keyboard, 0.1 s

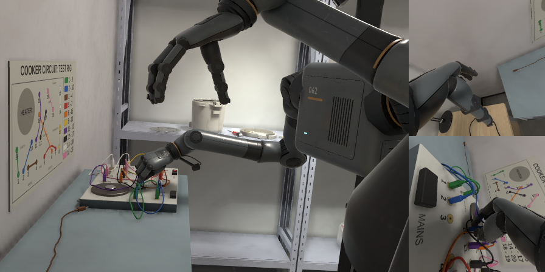R -186 410 1364, -57 80 17, -56 -23 -79, 0, tips 10 39 122, 24 55 125, 6 45 64, -14 43 56. L -19 51 664, 0 100 0, 93 0 36, 96, tips 17 13 122, 29 -106 123, 6 -107 125, -18 -107 121. Base. Camera 468, 1 17 99, 100 -8 0

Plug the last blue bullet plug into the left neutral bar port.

-
